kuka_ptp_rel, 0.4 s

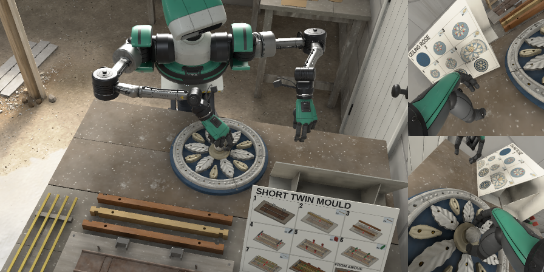R joints 113 26 -93 108 79 -57 34, 475 88 69, 0 -1 -100, 59 81 0, 48, tips 15 15 124, 24 78 125, 6 79 125, -10 41 66, -22 39 60. L joints 96 97 -68 123 83 -69 28, 470 381 112, -1 -1 -100, -100 0 1, 49, tips 15 -14 125, 24 -79 125, 6 -79 125, -10 -40 66, -21 -40 59. Torso joints 164. Base. Camera 1579 -47 1309, -68 5 -73, 5 100 1

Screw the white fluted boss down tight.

R: PTP_REL {A1 -8.92, A2 -4.60, A3 8.81, A4 -16.56, A5 26.85, A6 -9.67, A7 -60.35}
R: GRIP(46.1)
R: SET_thumb({thumb_x -0.1, thumb_y 2.0, thumb_z 0.0})
R: SET_index({index_x -1.0, index_y -1.0, index_z 0.0})
R: SET_middle({middle_x 0.1, middle_y -2.9, middle_z 0.1})
L: PTP_REL {A1 -0.13, A2 -0.03, A3 -0.15, A4 -0.04, A5 -0.12, A6 0.16, A7 0.02}
L: GRIP(49.5)
SET_torso({t1 0.9})
